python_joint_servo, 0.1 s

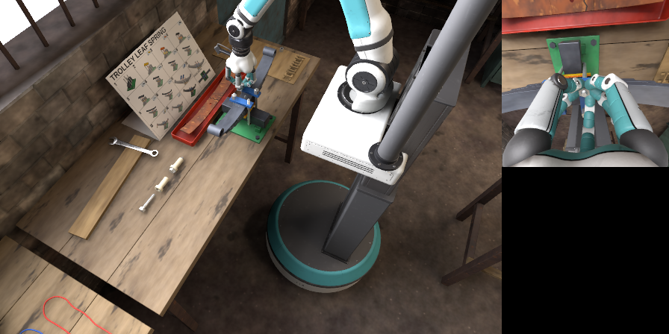R joints 4 23 125 0 32 145, 484 -25 1016, 0 0 -100, -86 -51 0, 11, tips 0 -15 145, 12 -5 144, 10 8 144, 1 14 144, -15 -6 145. Torso joints 811. Base. Camera 33 795 1923, 24 -47 -85, -89 -45 0
arm.servo_j([0.062, 0.394, 2.183, 0.005, 0.559, 2.536])
arm.gripper.move(0.011)
arm.move_thumb(0.000, -0.015, 0.145)
arm.move_index(0.012, -0.005, 0.144)
arm.move_middle(0.010, 0.008, 0.144)
arm.move_ring(0.001, 0.014, 0.144)
arm.move_little(-0.015, -0.006, 0.145)
torso.move(0.811)
base.move(0.000, 0.000, 0.000)

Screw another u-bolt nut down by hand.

arm.servo_j([0.061, 0.390, 2.183, 0.001, 0.567, 2.861])
arm.gripper.move(0.000)
arm.move_thumb(0.000, -0.008, 0.142)
arm.move_index(0.003, -0.002, 0.138)
arm.move_middle(0.001, -0.001, 0.136)
arm.move_ring(0.003, 0.005, 0.139)
arm.move_little(-0.004, 0.000, 0.138)
